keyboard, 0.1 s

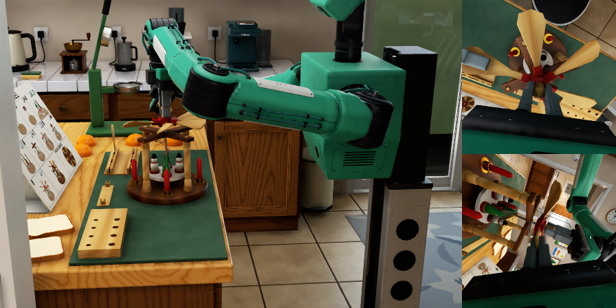R -184 414 1719, 11 14 -98, 51 -85 -7, 2. L -174 397 1614, 1 100 -1, 34 -1 -94, 20. Base. Camera 632, 0 30 95, 100 -1 0

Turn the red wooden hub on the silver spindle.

R> a1 s1 k1 x2 L> x10
